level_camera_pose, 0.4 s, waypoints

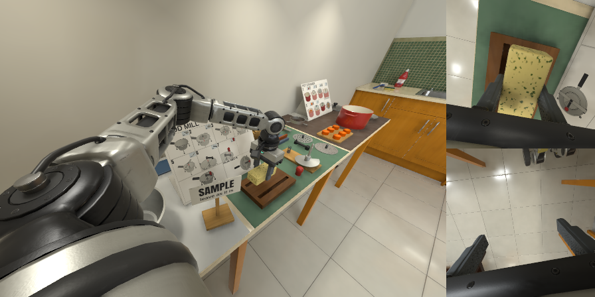R 394 71 -165, 0 100 0, -67 0 74, 110. L 151 400 426, 0 100 0, -59 0 80, 50. Base. Head 48 34. Camera 503, 0 56 83, 100 0 0
R599518209500600500433500574110 L538600357500600500441500580050 B500500500 E500500

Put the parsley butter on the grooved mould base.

L538601357500600500441500580048 E499500
